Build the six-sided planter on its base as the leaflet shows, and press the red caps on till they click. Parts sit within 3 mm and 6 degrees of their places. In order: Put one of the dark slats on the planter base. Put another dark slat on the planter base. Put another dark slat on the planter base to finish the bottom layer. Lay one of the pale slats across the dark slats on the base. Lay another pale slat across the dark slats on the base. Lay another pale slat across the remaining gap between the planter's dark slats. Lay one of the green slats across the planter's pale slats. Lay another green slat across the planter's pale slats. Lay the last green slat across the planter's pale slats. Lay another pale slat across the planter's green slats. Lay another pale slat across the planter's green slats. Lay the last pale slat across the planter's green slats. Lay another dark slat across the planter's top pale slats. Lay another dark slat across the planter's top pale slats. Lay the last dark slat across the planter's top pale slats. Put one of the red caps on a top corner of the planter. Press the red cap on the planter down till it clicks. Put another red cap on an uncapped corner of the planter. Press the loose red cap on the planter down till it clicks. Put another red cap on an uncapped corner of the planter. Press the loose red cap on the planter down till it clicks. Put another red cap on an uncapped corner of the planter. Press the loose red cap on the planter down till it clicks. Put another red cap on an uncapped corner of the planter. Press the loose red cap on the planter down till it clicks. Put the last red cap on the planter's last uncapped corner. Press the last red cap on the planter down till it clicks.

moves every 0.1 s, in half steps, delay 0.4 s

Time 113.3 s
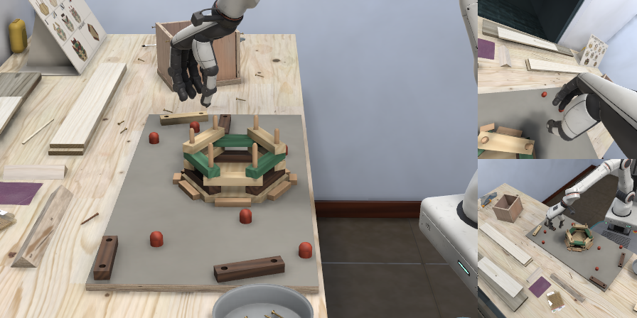C524 R469643664501600499435501576040t521536676i530598679m506597678r482597672l461600655e590558609

R484540591502528500500
R484540589504524502500
R487538577504520502500
R490534563504516500500
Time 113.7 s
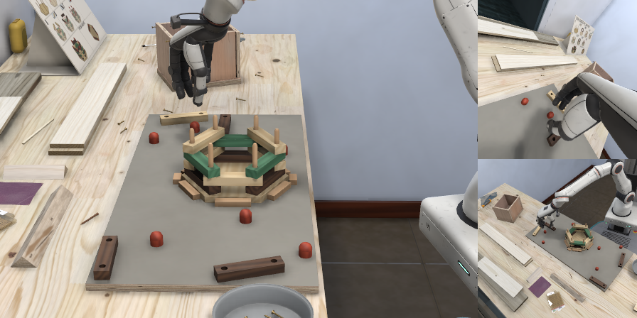C524 R465651684500600499453501588040t521536676i530598679m506597678r482597672l460600655e578565617

R491530542504510500500
R496526526504506502500
R499518514
R500510504
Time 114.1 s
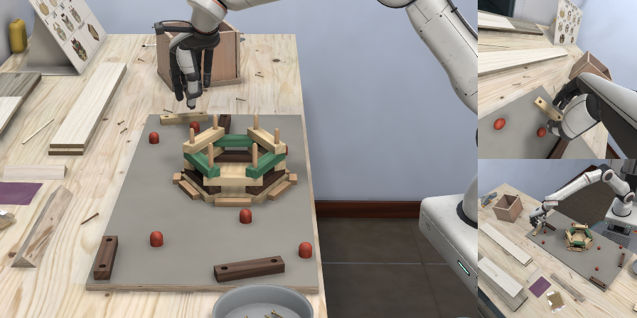C524 R462660703501600499468501595040t521536676i530598679m506597678r482597672l460600655e568575626

R502504498
R502502496500500500500
hold
hold
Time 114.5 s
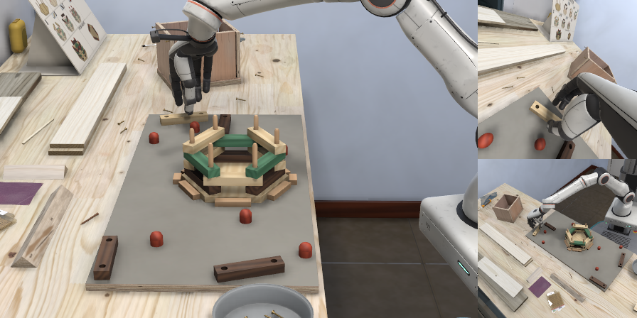C524 R461664706500600500470500595040t521536676i530598679m506597678r482597672l460600655e565578628

hold
R500516498t500505500i500493499m500495500r501495500l500495500
R498532498t500511500m500490500r501490500
R498532498i500494499m500490500r500495500l501494500
R500520498t500504500i500496500m500495500r500496500l501494500
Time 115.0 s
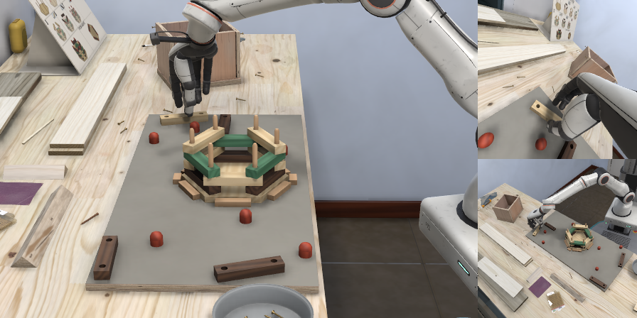C524 R461665706500600500470500595040t521536676i530597678m506597678r482597672l460600655e565578628

R502508498t500496500m500501500r500497500
Rt501500500i500501501m500499500r500496500l500495500
Rt501507498i499499499m500497499r500496500
Rt501514497i499496499m500496499r500498500
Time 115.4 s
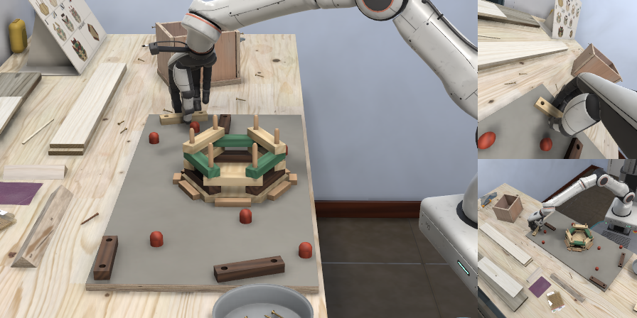C524 R460670705500600500470500595023t521544677i530590678m506588678r482590672l461593655e564580628

Rt502517495i499493497m500495498
R502500500r500498499
R502484498i500492498l500499500
R504462494t501515496i500491498m501495498
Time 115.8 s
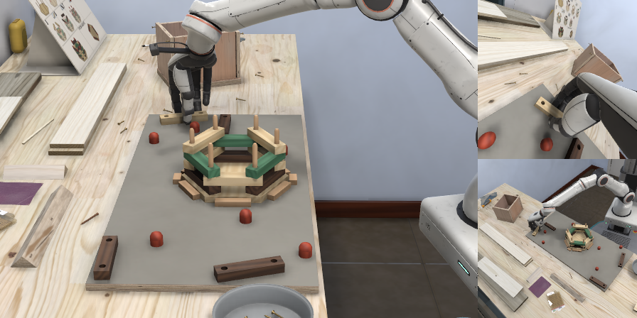C524 R460671705500600500470500595021t521546676i529590678m505588678r482586673l461588655e564580628

R510440469502502500500t500514496
R520434441502504500500
R525440421500506500500
R528446412500508500500
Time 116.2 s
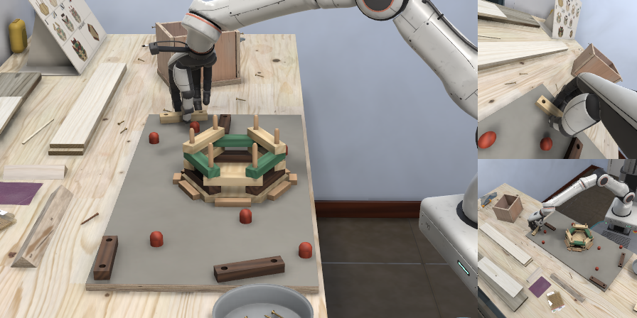C524 R460667705500600500470500595021t522547676i530591678m505588678r482585672l461587655e565579628

R528454408500508498500
R530456404498506498500
R530458404498506498500
R530460402498508498500
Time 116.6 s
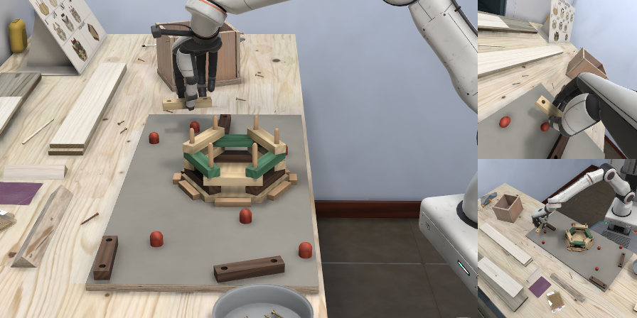C524 R465655690498600502475498597021t522547676i530590678m506588678r482585672l461587655e573569618

R530466404498508498500
R530466402496508498500
R530468400496508496500t499514496
R530470402498508496500
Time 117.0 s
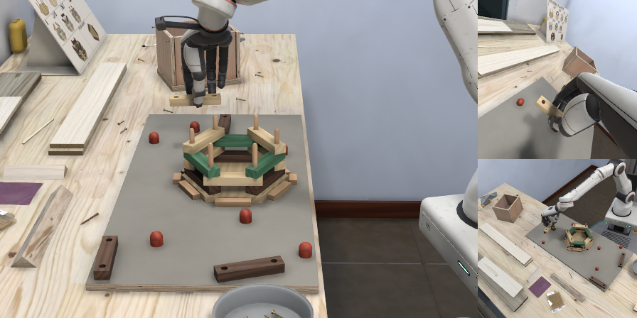C524 R471646669498600502480498598021t522547676i530590678m506588678r482585672l461587655e582561609

R530472402498508498500
R530474402498506498500
R531476398498506498500
R531480398496508498500
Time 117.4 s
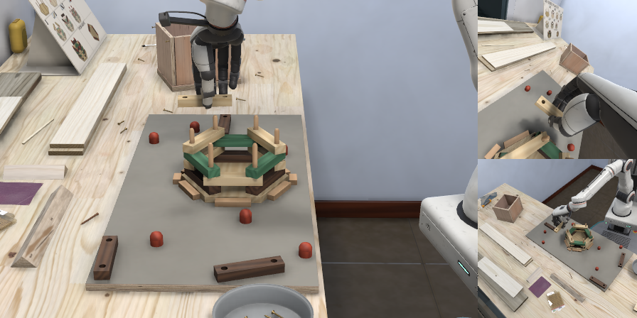C524 R478639647499600502486498599021t522547676i530590678m506588678r482585672l461587655e589557601

R530484400496508498500
R530492402498506496500
R528500410498504498500
R523512425496504498500
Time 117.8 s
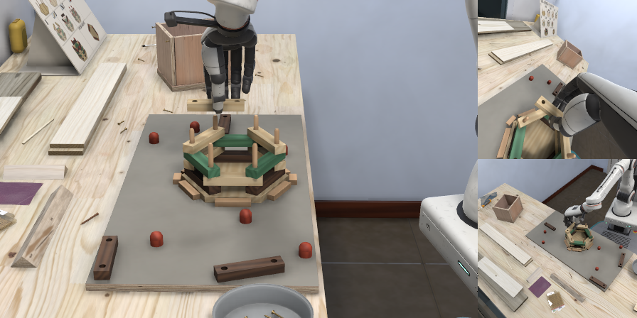C524 R484634625498600502492498600021t522547676i530590678m506588678r482585672l461587655e595555596

R517522449
R510526473
R505522490
R502514496t498514496
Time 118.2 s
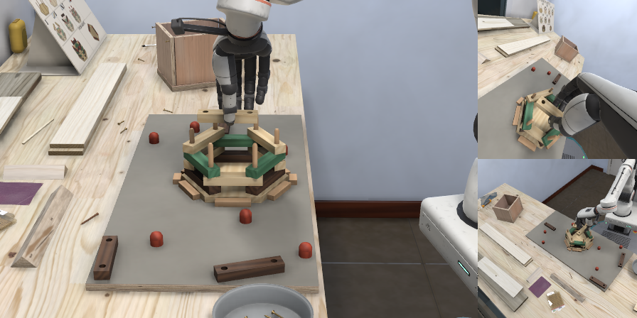C524 R490634606498600502496498600021t522547676i530590678m506588678r482585672l461587655e598554592

R502508500
R502504500
hold
R502500502
